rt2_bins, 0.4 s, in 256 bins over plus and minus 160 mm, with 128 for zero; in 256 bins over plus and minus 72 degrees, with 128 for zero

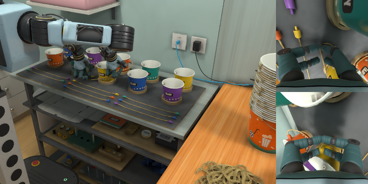R 511 -240 71, 50 10 -86, -87 8 -49, 0, tips 19 -5 107, 19 5 107, -19 11 108, -19 -11 109. L 442 -70 25, 24 -3 -97, 97 1 24, 0, tips 1 2 133, 19 -13 106, -19 -13 105, -19 12 105. Base. Camera -575 -1010 707, 75 44 -50, 51 -86 1

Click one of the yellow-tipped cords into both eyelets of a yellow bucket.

0 128 128 128 128 128 128 255 128 120 133 128 139 135 128 137 136 128 119 136 128 128 128 128 128 128 255 129 128 128 128 128 128 128 128 128 128 128 128 128 128 128
